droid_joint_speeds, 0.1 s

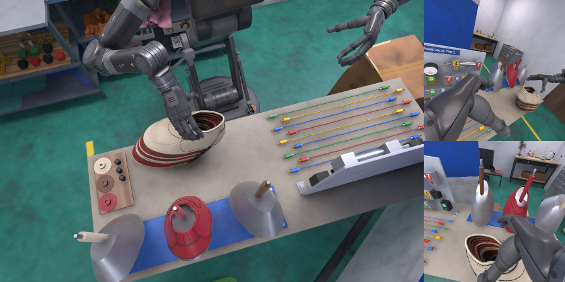R joints 25 54 -11 127 57 -82 63, 431 -242 279, 6 47 -88, 97 -22 -5, 96, tips 15 -22 117, 21 116 118, 4 116 120, -12 117 115, -28 114 95. L joints 32 81 -26 116 130 -45 17, 391 217 379, -19 -83 -53, -96 26 -7, 96, tips 16 12 123, 21 -102 125, 3 -106 126, -13 -107 122, -27 -102 104. Torso joints 340. Base. Camera 808 -312 993, -37 10 -92, 33 94 -2

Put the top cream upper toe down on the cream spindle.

[-0.31, -0.12, -0.18, 0.06, -0.45, 0.22, 0.01, 0.00, 0.000, 0.000, 0.000, 0.000, 0.000, 0.000, 0.000, 0.000, 0.000, 0.000, 0.000, 0.000, 0.000, 0.000, 0.000, 0.00, 0.00, 0.00, 0.00, 0.00, 0.00, 0.00, 0.00, 0.000, 0.000, 0.000, 0.000, 0.000, 0.000, 0.000, 0.000, 0.000, 0.000, 0.000, 0.000, 0.000, 0.000, 0.000, 0.000, 0.000, 0.000, 0.00]
